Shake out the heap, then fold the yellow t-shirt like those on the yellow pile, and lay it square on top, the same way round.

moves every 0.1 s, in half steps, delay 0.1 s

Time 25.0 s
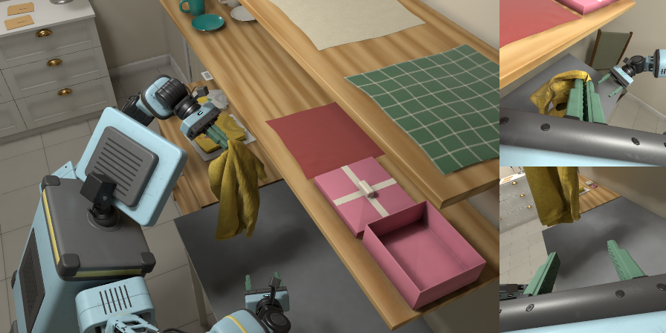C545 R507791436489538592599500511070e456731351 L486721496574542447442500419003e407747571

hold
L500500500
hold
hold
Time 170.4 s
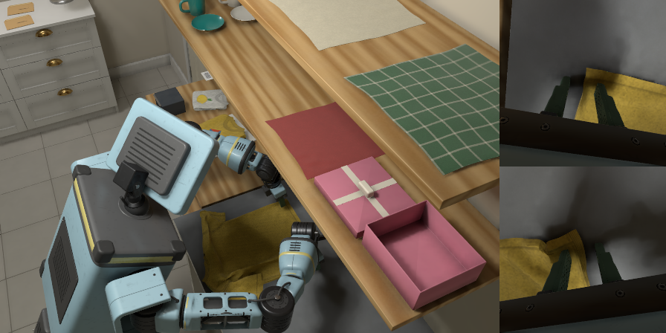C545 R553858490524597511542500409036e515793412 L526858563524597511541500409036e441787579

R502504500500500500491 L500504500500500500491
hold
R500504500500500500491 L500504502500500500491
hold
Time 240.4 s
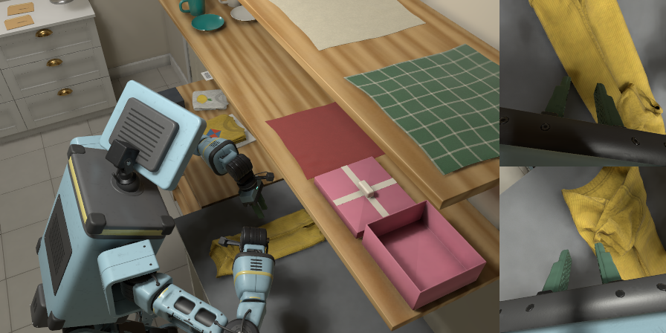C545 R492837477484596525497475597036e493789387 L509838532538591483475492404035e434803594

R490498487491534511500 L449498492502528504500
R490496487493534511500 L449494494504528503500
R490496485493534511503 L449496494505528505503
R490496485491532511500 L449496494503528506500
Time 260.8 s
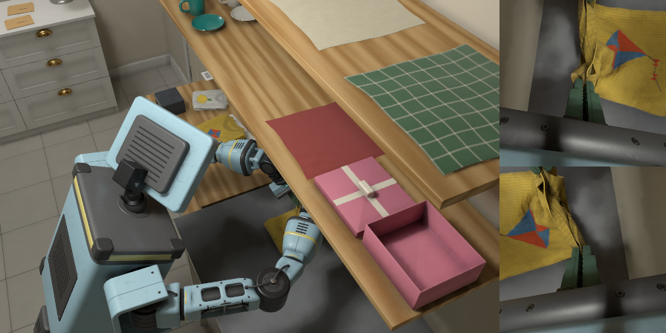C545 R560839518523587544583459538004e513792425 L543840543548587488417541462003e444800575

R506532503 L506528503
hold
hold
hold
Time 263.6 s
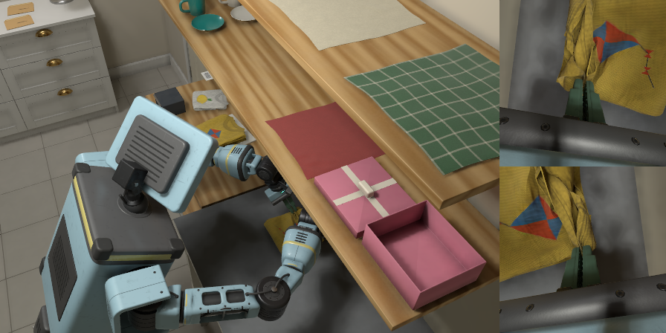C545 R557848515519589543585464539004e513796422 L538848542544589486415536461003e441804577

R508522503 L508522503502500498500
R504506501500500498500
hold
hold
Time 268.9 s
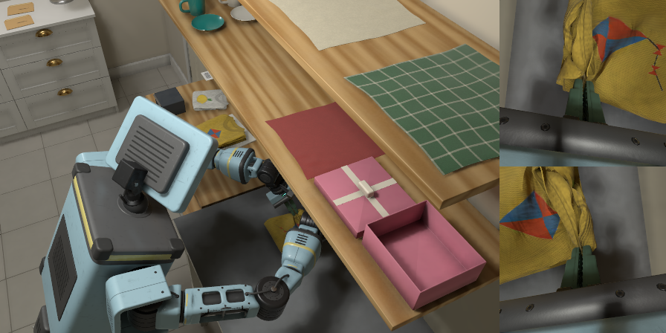C545 R558851515520588543584462539004e512799423 L539852543545588487416537462003e441806575

R470448488 L474458487498500502500
R468452488 L472462487
R470450488500502502500 L474458487
R470452488 L474458485500500502500
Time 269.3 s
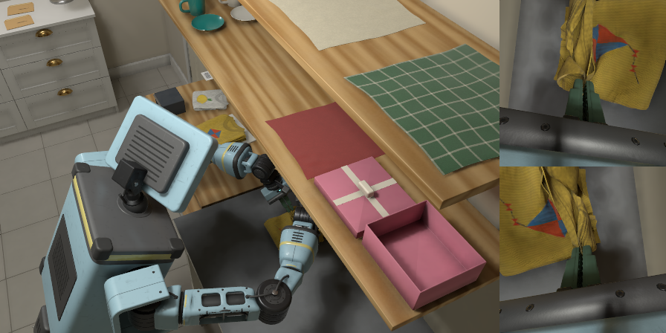C545 R551841513519589542585463539004e513793418 L534843540544588486415536461003e439803579

R470452488498500502500 L474460487
R468454488499500504500 L474462487499500504500
R464462484499500504500e501478478 L468468486499500504500
R457470481497500504500e501480476 L462474483499500504500
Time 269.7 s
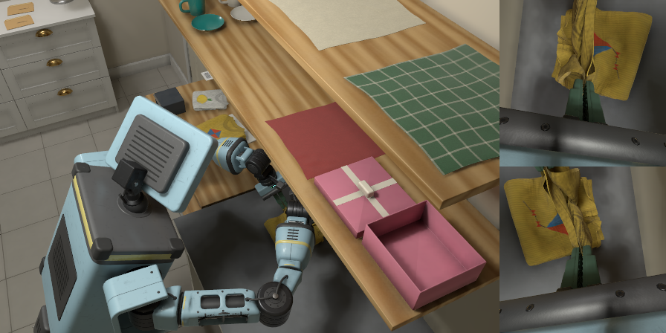C545 R545832510518589542586465538004e514789413 L529835537543589486415535461003e438799582

R453476480497500506500e501482478 L460478483497500506500
R453476480497498506500 L460480483497500506500
R453474480497498506500 L462478483499500506500
R453474480497500506500 L459478481499500506500
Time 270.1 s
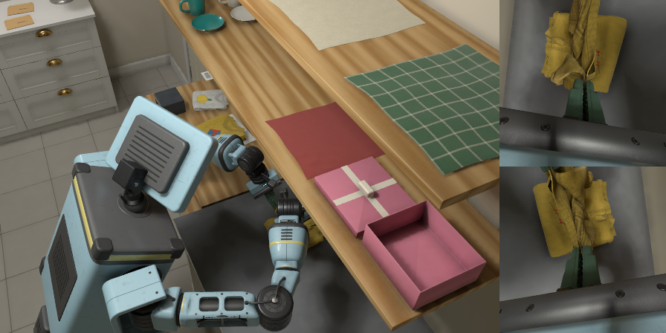C545 R536826506514591540587469539004e514785408 L520830534540590484414531460003e436797584

R453476480497500506500 L459478481497500506500
R453476480497500506500 L460478483497502506500e491486511
R453476482499500506500 L460478483499502506500
R453478480499500506500 L460482483499500506500
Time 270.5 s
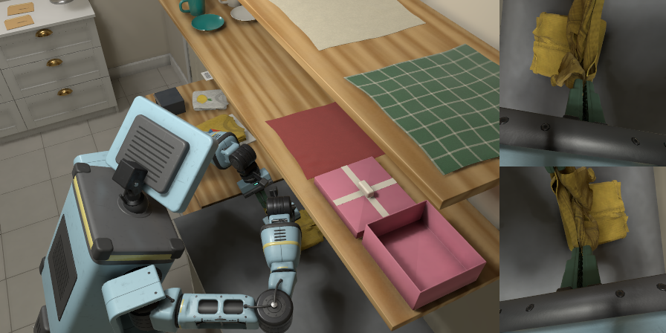C545 R526820501510592538588474540004e514782404 L512825529536592482412527460003e434795586

R451498478497500506500e498492482 L459500481497500506500
R449520478495500509500 L457520481495500509500
R449532478495500509500 L457528481495500509500
R447534476495500509500 L457530481497500508500
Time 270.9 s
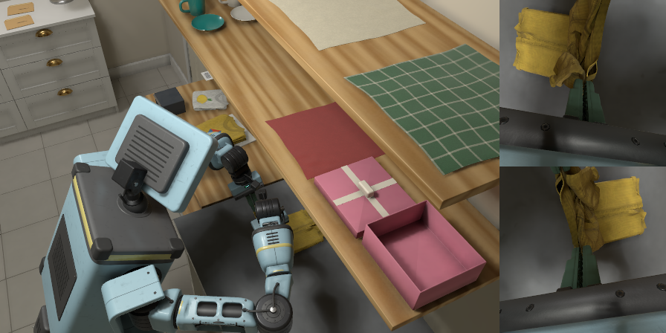C545 R514821496505593536589480540004e514781401 L502825525531593480411521459003e432795588

R447530476497498508500 L455528481497500508500
R455528479497498508500 L462524485497500508500
R492510497498500502500 L494510497499500504500
R532490514501500496500 L528494513502500498500
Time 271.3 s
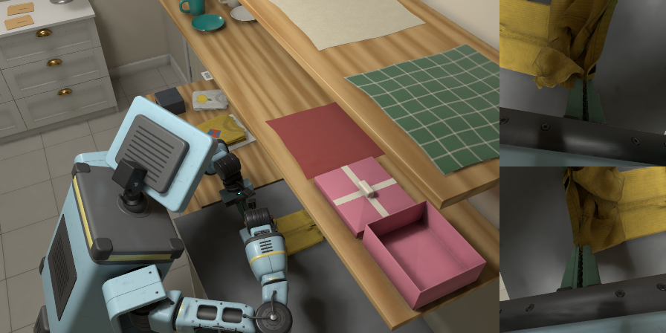C545 R504827491500594534590485541004e513785397 L493831521526594478410515459003e430799589

R553480524503500494500e502486516 L545484521503500494500
R553480524503500494500e502486518 L547482520503500492500
R553480524503500494500e502488518 L545482519503500492500
R551484522503500494500 L543486519503500494500
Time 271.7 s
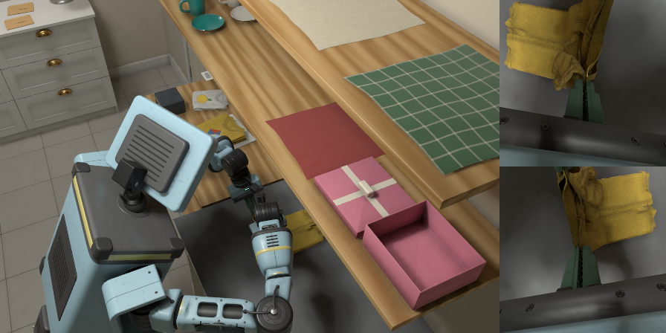C545 R514823496504593536589481541004e514783400 L503828525530593480411520459003e432797588

R551494522503500494500 L543494519503500494500
R551508522503500494500 L543506519503500494500
R547514522503500494500 L542512517501500494500
R547516520503500494500 L542514517501500494500
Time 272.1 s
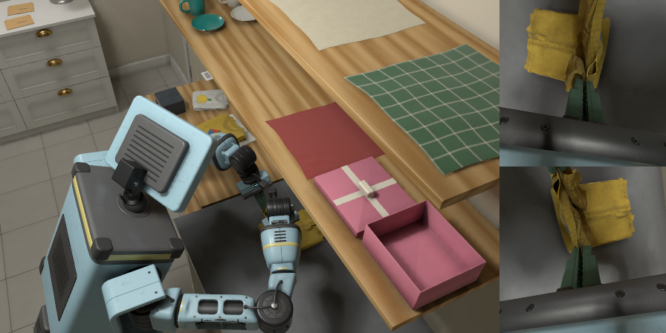C545 R525823501508592538588476540004e514783404 L512827529534592482412525460003e434796586

R547514520503500494500 L541512519503500494500
R547514520501500494500 L541512519503500494500
R549514520501502494500 L540512517501500494500
R547516520503502494500e500504518 L540514517501500494500
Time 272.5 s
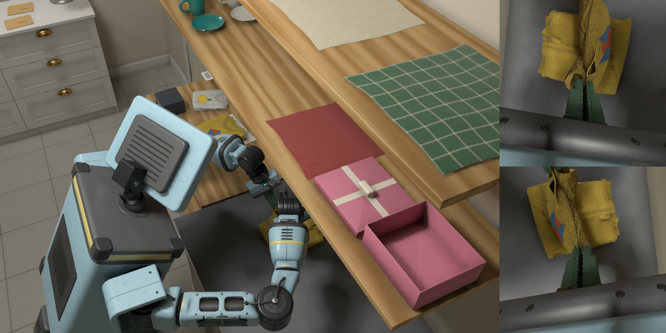C545 R534825505512591539587472540004e514785409 L519830533537591483413528460003e436797584

R547522520503500494500e500506520 L541516519503498494500e511498491
R547526520503500494500e498512520 L541520519503498494500
R547530520503500494500e499514526 L543522519503500494500
R545530521503500494500 L542526517503500494500
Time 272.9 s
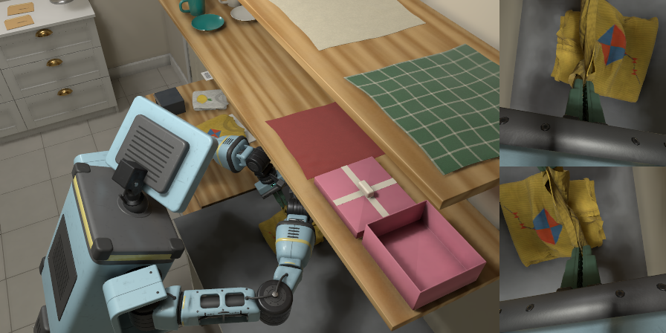C545 R546831510516590541586467539004e514787414 L529834538542590485414533460003e439798582

R545530519503500494500 L540524517503500494500
R545530519503500494500 L541524519503500492500
R545538519503500492500 L538530517503500492500
R543542519503500492500 L538534517503500492500
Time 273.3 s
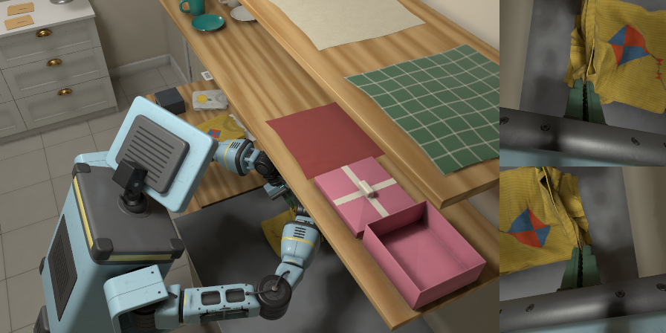C545 R554837514519588543585463539004e514791420 L537839541545588487416537461003e441800578

R540546517503502492500 L538534517503500492500
R536542516503502492500 L536532516503498492500
R521528509 L521522509
R508508503502500498500 L506508503502500498500
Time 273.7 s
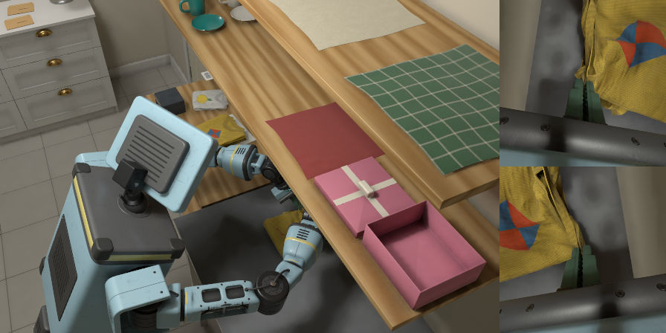C545 R563846518524586544582457537004e512796426 L545846545550586489418543462003e444803574

hold
R500500500
hold
hold
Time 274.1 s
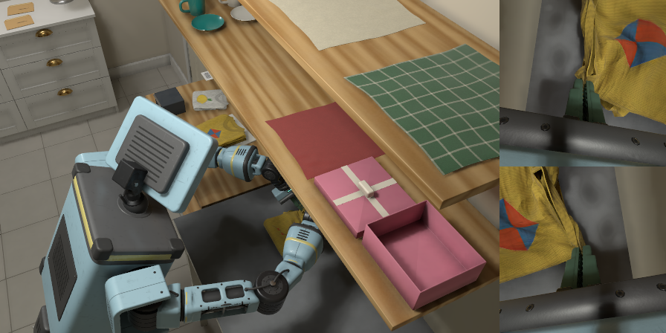C545 R564847519525586545582456537004e512797427 L546847545551585489418544463003e444804573

hold
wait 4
R502508500 L502508502
R504514500 L504516503
R504518500 L507520505
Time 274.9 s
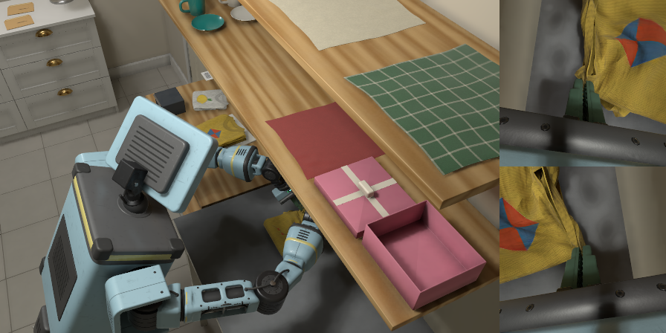C545 R564848518525586545582456537004e512797427 L546848546551586489418544463003e444804573

R506516499 L504516503
R504510500 L502510502
hold
hold
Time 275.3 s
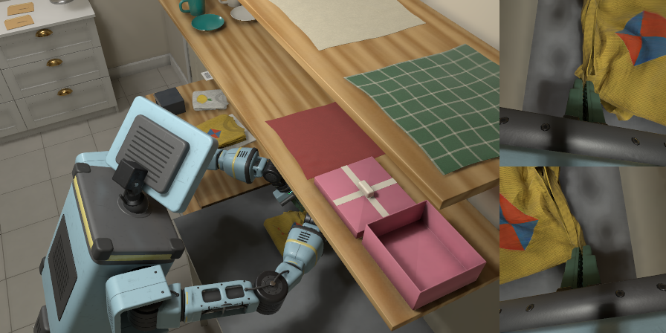C545 R565851518525586545582456537004e511799428 L547851546551585489418544462003e444805572

R500502500
hold
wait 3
R500500500500500500519 L500500500500500500518
hold
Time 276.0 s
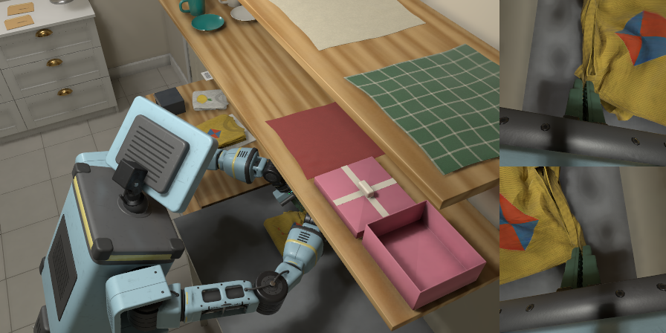C545 R565851518525586545582456537004e511799428 L547851546551585489418544463003e444805572

hold
hold
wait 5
R500488498 L498490502
R500476496 L496478502
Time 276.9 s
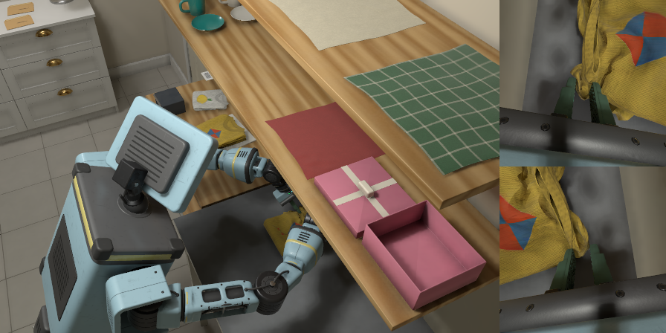C545 R565851518525586545582456537023e511799428 L547851546551585489418544463021e444805572

R501470494 L495470505
R499472492e504480487 L495472505
R499472492 L495472505
R499474494502498500500 L496474502
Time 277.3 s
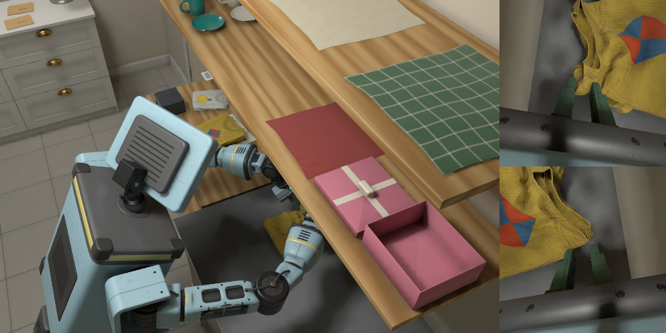C545 R565846517525586545582456537023e512796426 L546846547551585489418544462021e444803574

R500484496 L498484500
hold
L500500500
hold
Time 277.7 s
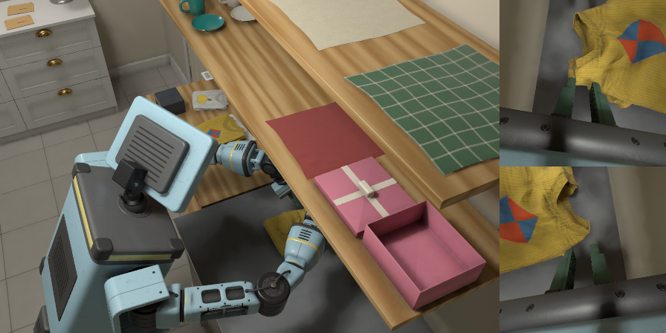C545 R565842516525585546582456537023e513794424 L545842547551586489418544462021e443802575

hold
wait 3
R478482489498500500506 L479484495500502500507e488490520
R455466477498500500513 L458466489500502500513e476484535
R446456472 L448456488
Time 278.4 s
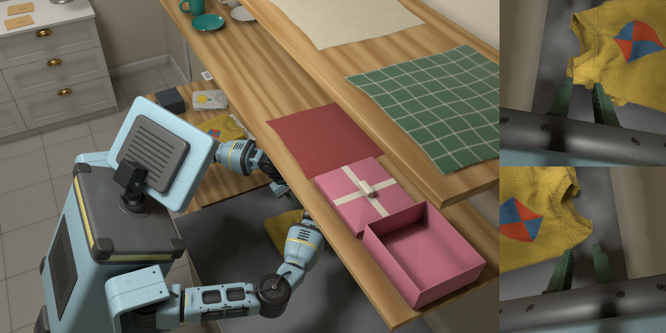C545 R562840515525586545582456538034e513793422 L543840547551585489418544463034e442801576

R444460473500500500504 L448462484500500500505
R440476471 L445478481
R432490470498500502504e500488452 L438490473500500502503
R428494471 L434496470
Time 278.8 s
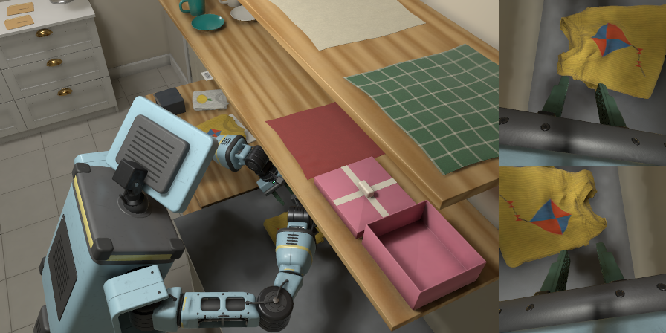C545 R549833508525585545582456537044e514790411 L531833543551585489418544463042e436799584

R428494471500500500504 L434496468500500500504
R428498471 L432498468
R428496471500500502504 L434496468500500500505
R428496471 L434496470
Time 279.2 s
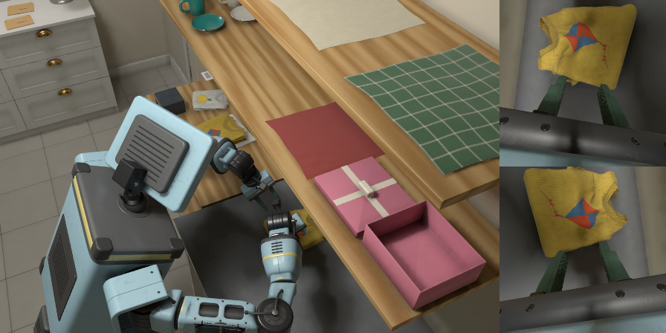C545 R535832503526585545582456537048e514789401 L518832536551585489419544463046e430800589

R428496471500500500504e496490470 L434498470500500502503
R428496471 L434498470e484496514
R432496472 L438496469
R458498483 L462496483
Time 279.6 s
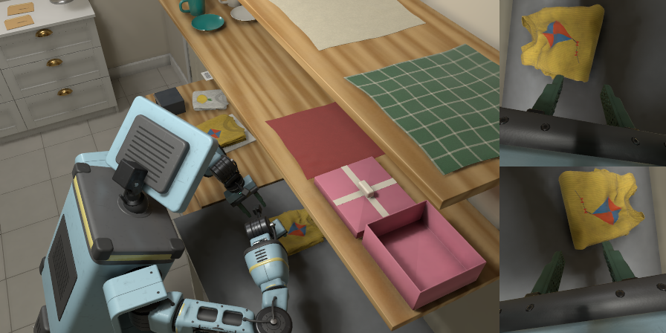C545 R518831495526585546582456537056e513788394 L502831529551585489419544463054e425801592

hold
hold
hold
L500500498
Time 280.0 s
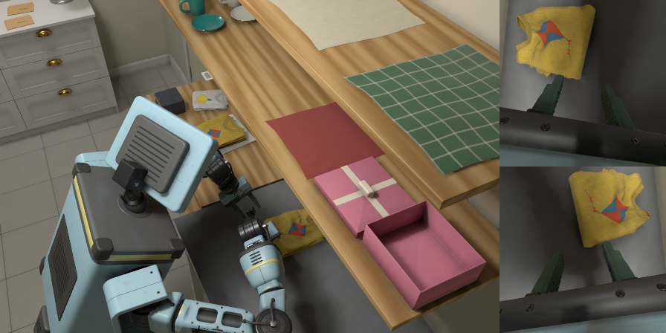C545 R514831494525585545582456537056e513788393 L499831527551585489418544463054e424800593

hold
L500500498
hold
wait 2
R509516509497500506497 L514516500497500506497
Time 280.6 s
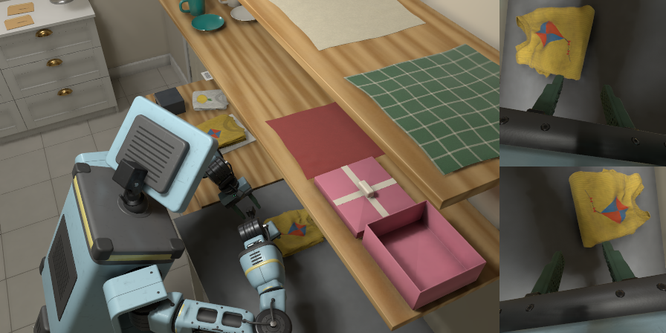C545 R514831494525585545582456537056e513788393 L499831527551585489418544463054e425800593

R520534518494500513495 L531532502494502513496
R525544521492500515500 L539542505494500515500
R525540521494500515497 L537540508494500515497
R523538519494500515500 L535538504494500515500
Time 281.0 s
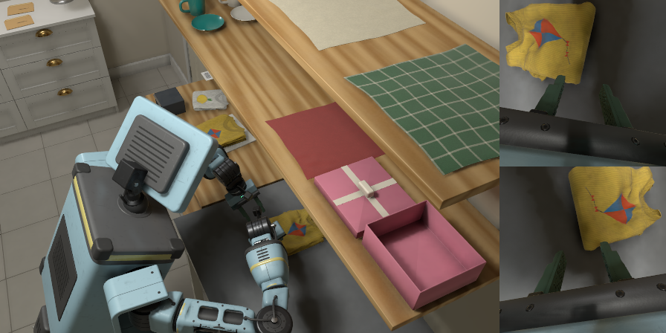C545 R517835496520588542584463538051e513790397 L503835527545588486416538462050e427802590

R523540519494500515500 L537536504494500515500
R525540519494500515500 L537538506494500513500
R524536517496500513500 L533536506494500513500
R514522512497500508500 L520522502
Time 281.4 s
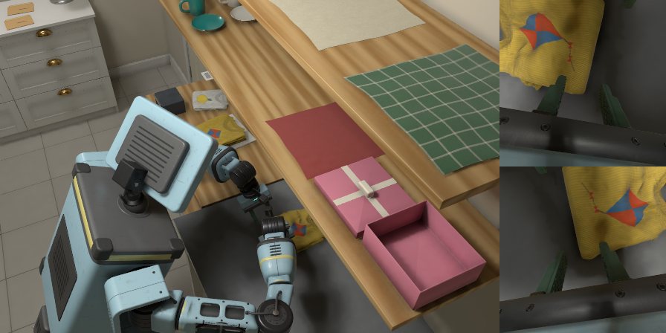C545 R522845501508592537588476540048e514794404 L512845528534592482412525460047e432805585

R505506505498500502497 L508506499498500502497
hold
hold
hold
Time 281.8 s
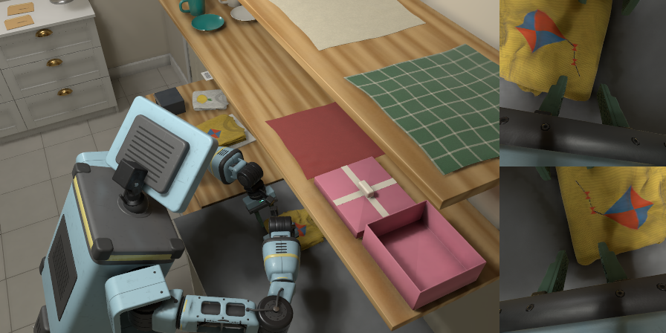C545 R524848503505593536589480541045e514795407 L514848529531593480411521460044e434806583

hold
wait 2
L500500502
L500500504
hold
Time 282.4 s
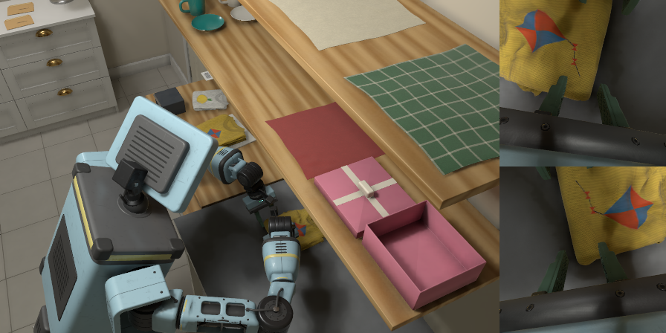C545 R524848503505593536589479541045e514795406 L514848529531593480411521460044e434806583

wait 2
R500502500 L500502500
R502506500 L502506500
R502510502502500500500 L502510500
R502512502 L502512500
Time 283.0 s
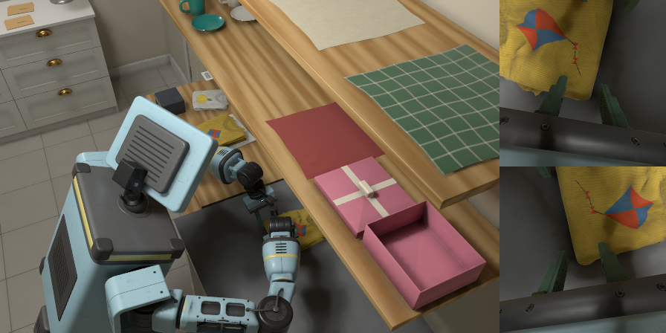C545 R524848503505593536589479541045e513796406 L514848529531593480411521460044e434806583

R504512501 L502510502
R504510501 L502510502502498500500
R502510502 L502510502
R500510500 L500512502
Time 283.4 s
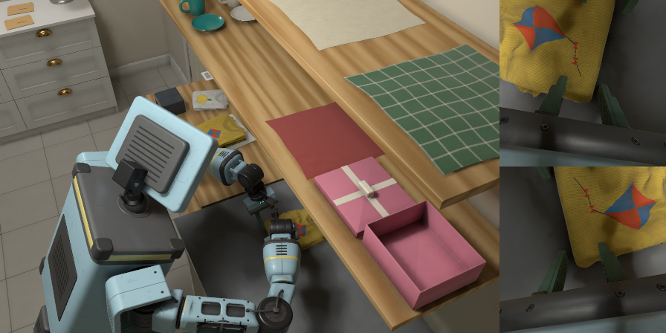C545 R525850503505593536589479541045e513797407 L515850529531593480411521460044e434807583

R500512500 L500512502
R500510500 L500510500
R500510500 L500510500
R500510500 L500510500
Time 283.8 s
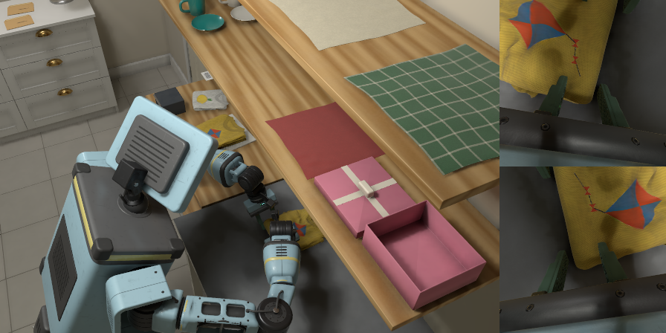C545 R525853503505593536589479541045e513798407 L515853530531593481411521459044e434808583

R500512500 L500512500
R500512500 L500512500
R500512500e500498500 L500510500
R500510500 L500510500
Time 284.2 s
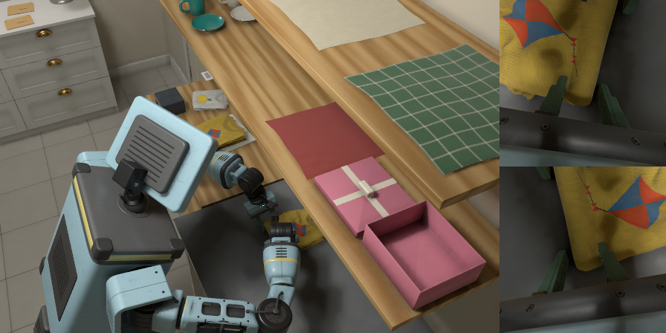C545 R525855503505593537589479541045e513800407 L515855530531593481411521459044e433810583

R500510500 L500510500
R500512500 L500512500
R500500500 L500500500
hold
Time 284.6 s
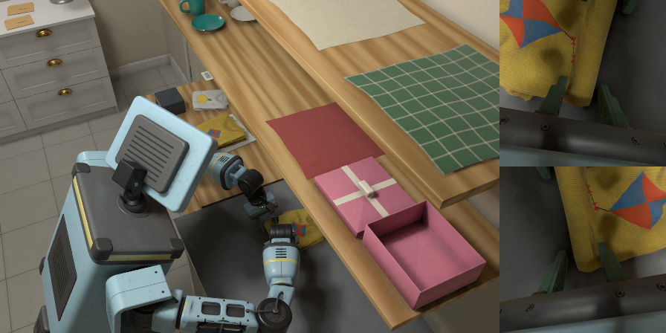C545 R525857503505593537589479541044e513799407 L515857530531593481411521459044e433810582

hold
hold
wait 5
R500500500500500500492 L500500500500500500491
hold
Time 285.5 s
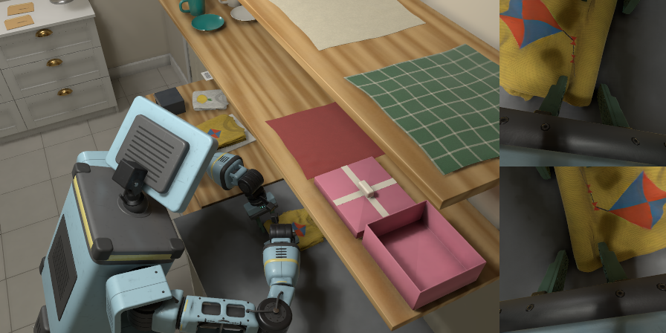C545 R525857503505593536589479541045e513799407 L515857530531593481411521459044e433810582

hold
R500502500 L502502500
R500502502500500502491 L502504500498500500490
R500502502 L502506498
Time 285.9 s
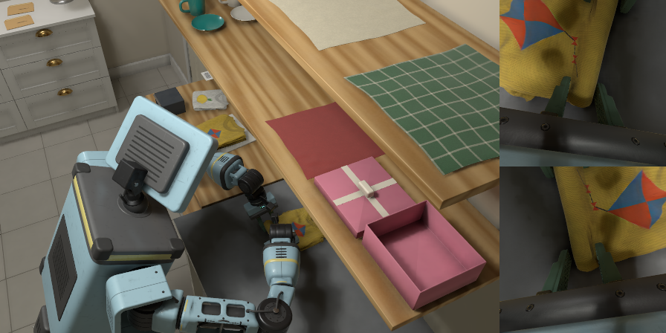C545 R525857503505593536589479541037e513799407 L515857530531593481411521459036e433810582

R500502502500500500497
R500504502 L500506498
hold
R500504500
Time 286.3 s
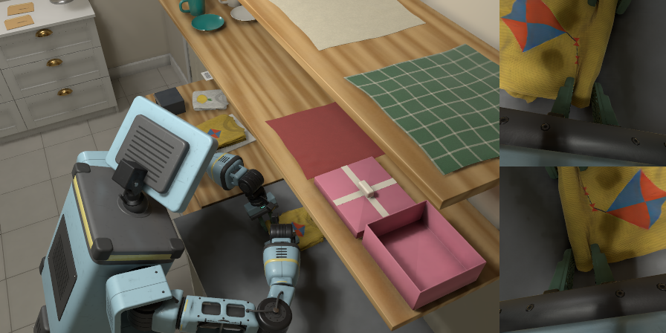C545 R525857503505593537589479541025e513800407 L515857529531593480411521459026e433811582

R500504500500500500490 L500506498500500502490
R500506502500500500490 L500508498500500502490
R500506500500500500503
hold
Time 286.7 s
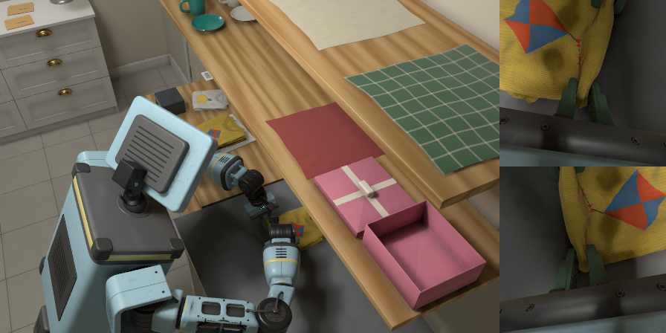C545 R525857504505593537589479540016e513800407 L516857529531593480411521459018e433811582

R500506500500500502491 L498508498500500502491
R500506502498500502491 L500508498500500502491
R498508500498500500495 L498510500500500502495
R498508500500500500495 L498510500498500502495
